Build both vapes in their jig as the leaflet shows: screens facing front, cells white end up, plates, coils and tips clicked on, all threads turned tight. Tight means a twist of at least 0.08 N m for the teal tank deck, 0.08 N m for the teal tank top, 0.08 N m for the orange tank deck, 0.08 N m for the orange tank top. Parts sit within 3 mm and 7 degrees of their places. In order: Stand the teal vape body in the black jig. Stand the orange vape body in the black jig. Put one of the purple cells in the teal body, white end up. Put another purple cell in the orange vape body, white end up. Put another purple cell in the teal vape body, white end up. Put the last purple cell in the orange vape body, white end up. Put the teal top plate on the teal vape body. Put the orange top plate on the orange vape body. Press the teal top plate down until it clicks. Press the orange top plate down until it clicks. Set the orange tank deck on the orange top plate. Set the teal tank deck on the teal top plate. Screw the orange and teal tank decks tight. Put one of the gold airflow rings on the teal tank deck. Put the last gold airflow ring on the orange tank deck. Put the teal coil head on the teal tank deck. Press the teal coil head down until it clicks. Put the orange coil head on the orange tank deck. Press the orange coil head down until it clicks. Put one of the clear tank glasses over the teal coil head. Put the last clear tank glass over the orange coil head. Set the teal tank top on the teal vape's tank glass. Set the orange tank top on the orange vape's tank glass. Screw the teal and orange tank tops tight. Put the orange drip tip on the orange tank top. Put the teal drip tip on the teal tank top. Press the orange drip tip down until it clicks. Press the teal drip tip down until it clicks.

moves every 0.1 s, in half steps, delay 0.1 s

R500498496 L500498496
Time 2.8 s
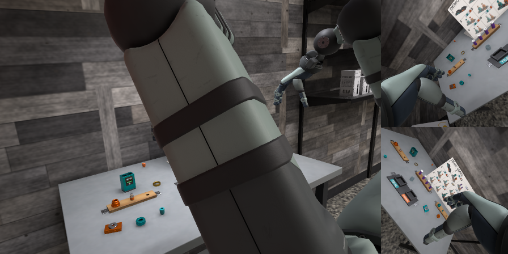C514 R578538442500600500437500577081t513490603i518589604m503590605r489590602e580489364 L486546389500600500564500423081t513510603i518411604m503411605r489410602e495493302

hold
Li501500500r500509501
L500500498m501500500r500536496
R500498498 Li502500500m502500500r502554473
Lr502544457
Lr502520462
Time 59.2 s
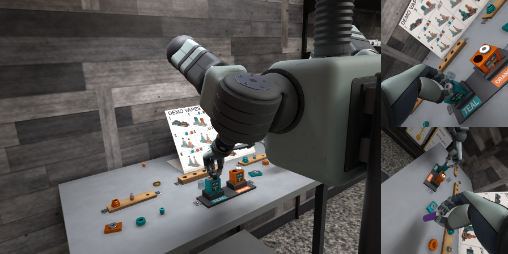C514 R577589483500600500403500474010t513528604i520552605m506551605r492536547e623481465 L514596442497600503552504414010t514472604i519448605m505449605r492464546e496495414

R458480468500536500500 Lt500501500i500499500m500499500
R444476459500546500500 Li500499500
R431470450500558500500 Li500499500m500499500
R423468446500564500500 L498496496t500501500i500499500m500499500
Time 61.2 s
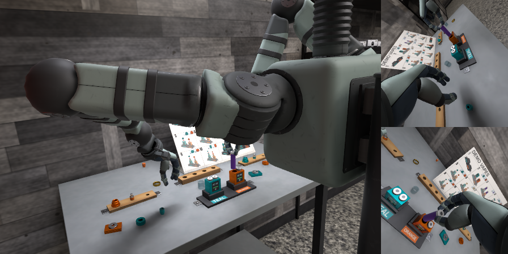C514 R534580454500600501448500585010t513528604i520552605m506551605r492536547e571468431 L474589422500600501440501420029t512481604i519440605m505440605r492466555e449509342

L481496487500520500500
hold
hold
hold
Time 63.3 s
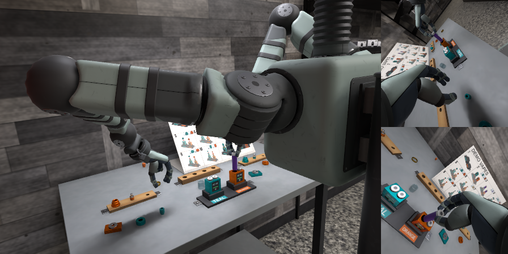C514 R534582455500600503448498586011t513528604i520552605m505550604r492536547e573475444 L470589420500600501430501428029t512481604i519440605m505440605r492466555e450508342

hold
R504500500
hold
hold
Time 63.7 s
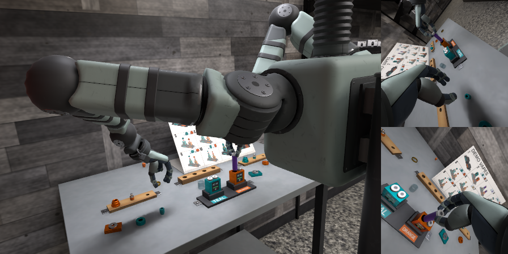C514 R535582455500600503448498586011t513528604i520552605m505550604r492536547e573475445 L471588420500600501430501428029t512481604i519440605m505440605r492466555e450508342

R502500498
hold
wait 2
R504502500498500502500
R504504500498500506500
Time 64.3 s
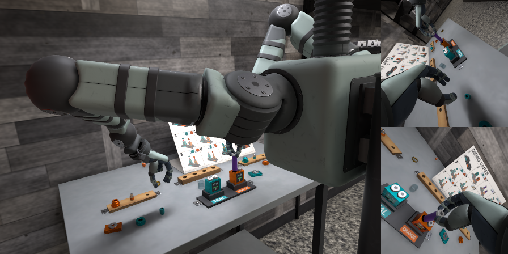C514 R535582455500600503448498586011t513528604i520552605m505550604r492536547e573475445 L470588420500600501430501428029t512481604i519440605m505440605r492466555e450508342

R504504500498500506500
R502506500
R502508498t501513496i498493498
R502510498
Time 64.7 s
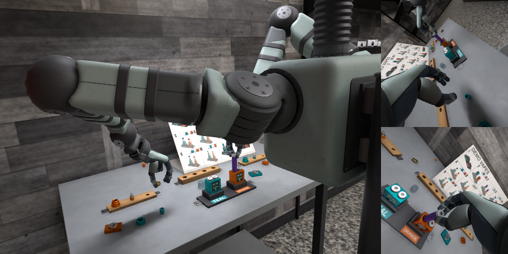C514 R534583455497600501448498586011t513528604i520552605m505550604r492536547e573476446 L471588420500600501430501428029t512481604i519440605m505440605r492466555e450508342

hold
hold
hold
hold
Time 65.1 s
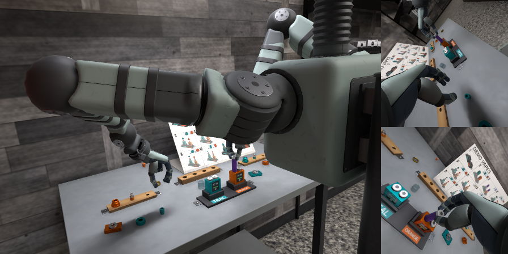C514 R534585455498600501448498586011t513528604i519552606m505550604r492536547e572477447 L470588420500600501430501428029t512481604i519440605m505440605r492466555e450508342

hold
R504496498
hold
hold
